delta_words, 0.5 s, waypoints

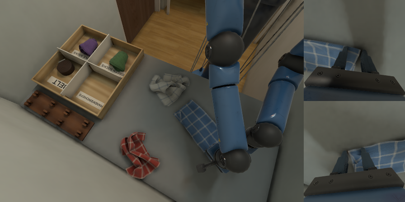R 228 709 21, 2 100 6, -55 -4 84, 38. L 317 710 79, -7 100 1, 55 4 -84, 38. Base. Camera 731, -4 93 37, 100 4 0

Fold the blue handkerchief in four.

R down 9 L down 10 B500500500
